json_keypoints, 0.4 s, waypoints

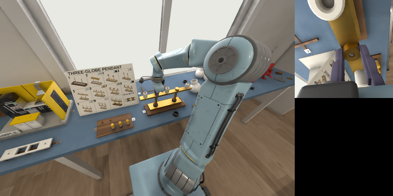R 468 -50 1018, 0 0 -100, -99 12 0, 25. Base. Camera 18 159 1429, 69 -23 -69, -32 -95 0
{"arm": {"points": [467.3, -50.2, 1137.9, 489.8, -53.0, 1018.0, 445.2, -47.8, 1017.9]}, "base": [0.0, 0.0, 0.000]}

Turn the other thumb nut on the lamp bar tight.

{"arm": {"points": [462.3, -59.1, 1137.9, 470.3, -70.9, 1018.0, 454.6, -47.6, 1017.9]}}
